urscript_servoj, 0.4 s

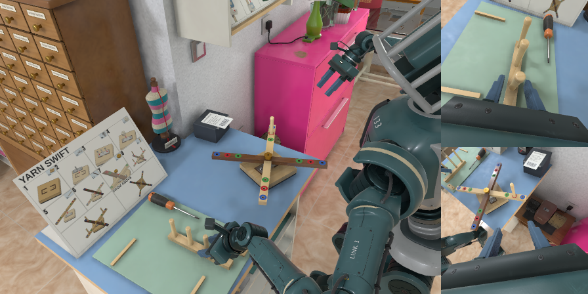R joints 63 85 -49 127 -75 64 -12, 401 -247 238, 38 52 -77, 81 -59 0, 55. L joints 106 106 -133 127 -151 39 60, 393 445 52, 70 11 -71, 15 -99 0, 41. Torso joints 359. Base. Camera -50 834 909, 52 -57 -64, -77 -64 -6
servoj([1.1026, 1.4829, -0.8475, 2.2225, -1.3022, 1.1152, -0.2175]) # right
rq_move(128) # right
servoj([1.8492, 1.8481, -2.3158, 2.2184, -2.6322, 0.6813, 1.0394]) # left
rq_move(159) # left
set_torso([0.359])
set_base([0.000, 0.000, 0.0000])

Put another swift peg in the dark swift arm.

servoj([1.8496, 1.8464, -2.3163, 2.2173, -2.6322, 0.6813, 1.0405]) # left
rq_move(255) # left
